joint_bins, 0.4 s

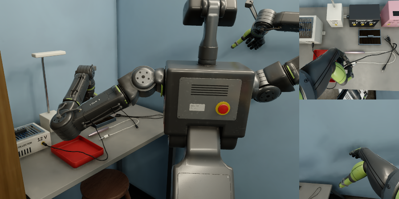R joints 28 131 31 141 -75 65 -49, 323 -207 497, 60 44 -67, 64 -76 7, 96, tips 15 -12 123, 21 106 124, 4 106 125, -13 107 122, -28 104 102. L joints -36 55 57 125 73 -101 92, 287 449 163, 20 -61 -76, -20 -79 58, 1, tips 18 -34 107, 19 -53 110, 7 -45 62, -11 -44 55, -23 -43 50. Torso joints 425. Base. Camera -836 171 624, 94 3 -33, 4 -100 2

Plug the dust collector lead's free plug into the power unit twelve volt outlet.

128 128 128 129 127 128 129 255 128 128 128 128 128 128 128 128 128 128 128 128 128 128 128 103 121 172 114 146 119 101 0 128 128 128 128 128 128 128 128 128 128 128 128 128 128 128 129 128 128 128
